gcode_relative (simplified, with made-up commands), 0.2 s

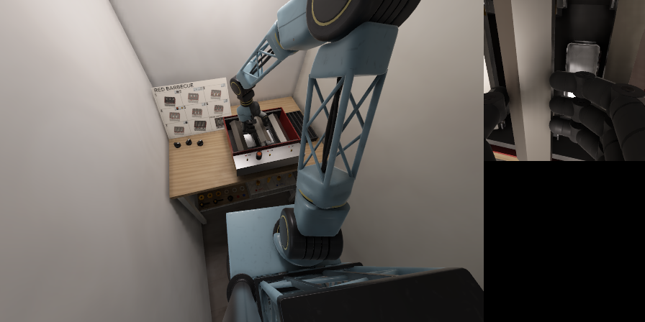R 633 59 138, 2 -19 -98, -12 97 -19, 50, tips 0 -80 174, 30 -7 161, 0 -7 162, -30 -7 162. Base. Camera 9 195 795, 53 -7 -84, -13 -99 0

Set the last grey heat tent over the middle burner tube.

G91 G1 X-0.1 Y-2.9 Z-2.8 A0.0 B0.0 C0.0 S34.8
